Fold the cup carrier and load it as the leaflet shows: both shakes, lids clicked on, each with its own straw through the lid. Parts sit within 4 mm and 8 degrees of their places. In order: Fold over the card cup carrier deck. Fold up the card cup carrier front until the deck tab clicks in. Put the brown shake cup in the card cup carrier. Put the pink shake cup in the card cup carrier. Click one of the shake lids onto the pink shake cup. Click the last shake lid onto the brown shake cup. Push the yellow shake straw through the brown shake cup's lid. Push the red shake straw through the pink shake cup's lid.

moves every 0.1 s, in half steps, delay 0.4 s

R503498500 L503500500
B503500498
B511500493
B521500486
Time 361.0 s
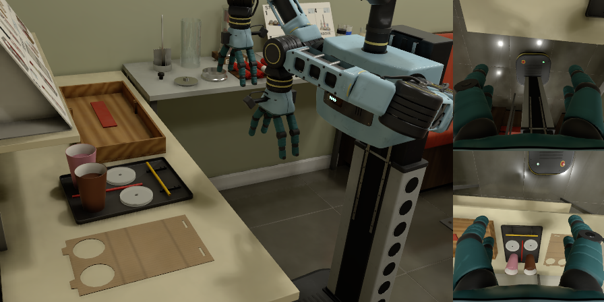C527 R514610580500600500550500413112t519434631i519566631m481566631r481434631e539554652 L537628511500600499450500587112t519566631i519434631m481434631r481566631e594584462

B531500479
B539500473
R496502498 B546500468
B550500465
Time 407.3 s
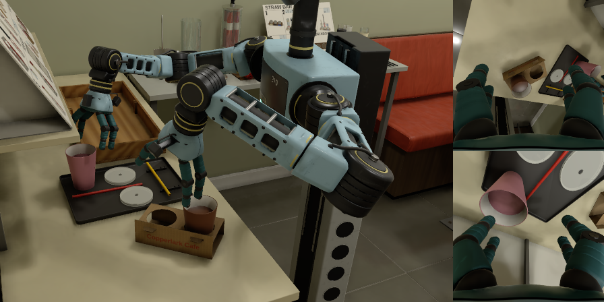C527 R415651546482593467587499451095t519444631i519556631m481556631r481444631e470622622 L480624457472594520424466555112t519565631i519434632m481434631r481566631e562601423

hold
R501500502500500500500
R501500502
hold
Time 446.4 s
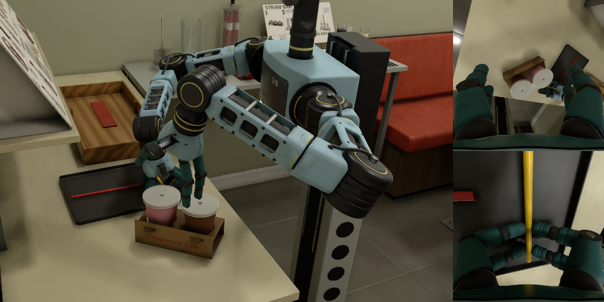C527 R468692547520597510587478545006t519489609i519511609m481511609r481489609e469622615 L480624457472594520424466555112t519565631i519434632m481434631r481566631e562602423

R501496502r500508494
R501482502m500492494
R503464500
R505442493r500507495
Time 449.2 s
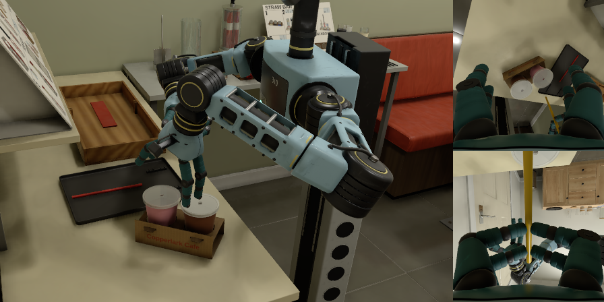C527 R488624499529541413595499531002t519491608i519509609m481509608r481491608e470626620 L480624457472594520424466555112t519565631i519434632m481434631r481566631e562601423

R524478472470508492500t500504498i500491493m500492493r500507496
R523494471
R515510472
R509520482497502500500
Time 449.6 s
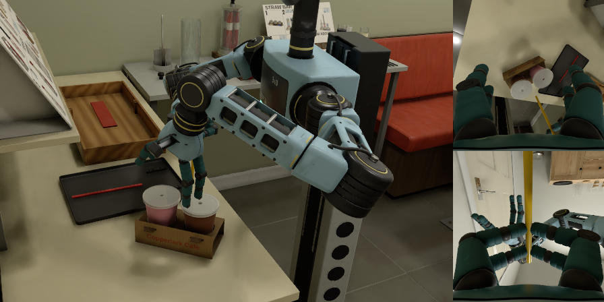C527 R492618494525514404597500525002t519491608i519509609m481509608r481491608e474634619 L480624457472594520424466555112t519565631i519434632m481434631r481566631e562601423

R503518495
hold
hold
hold
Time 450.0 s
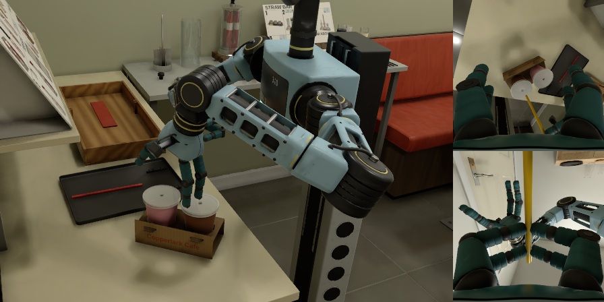C527 R495616488522501402598500522002t519491608i519509609m481509608r481491608e477641614 L480624457472594520424466555112t519565631i519434632m481434631r481566631e562601423

hold
R504504502
R505510503
R505512503
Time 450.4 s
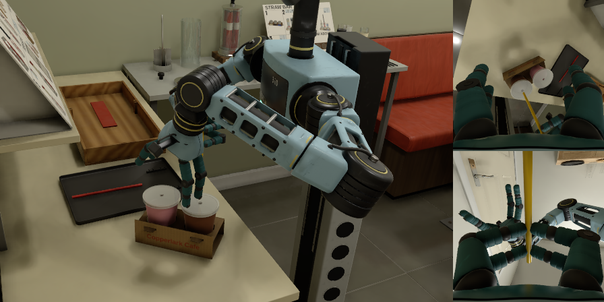C527 R495618487521500402598500521002t519491608i519509609m481509608r481491608e478642614 L480624457472594520424466555112t519565631i519434632m481434631r481566631e562601423

R503510503
R501510502
R501508502
R503508503
R503506503
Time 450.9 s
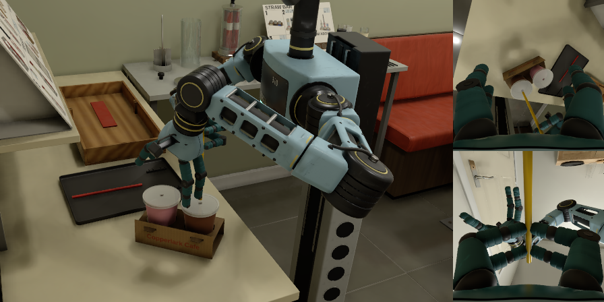C527 R496620487521500402598500521002t519491608i519509609m481509608r481491608e478643614 L480624457472594520424466555112t519565631i519434632m481434631r481566631e562601423

R503506503
hold
hold
R501492502
